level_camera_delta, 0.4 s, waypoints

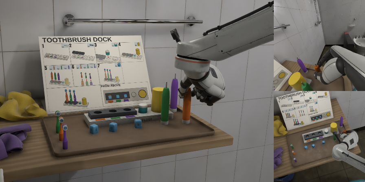R 180 279 1033, -30 68 67, 91 -1 41, 7, tips 21 46 176, 22 87 178, 9 62 101, -14 57 90, -30 56 81. Camera 1190, 1 26 97, 100 -3 0

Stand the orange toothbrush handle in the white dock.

R460462463500500500493t501513497i502487496m500500493r500501493l500502495
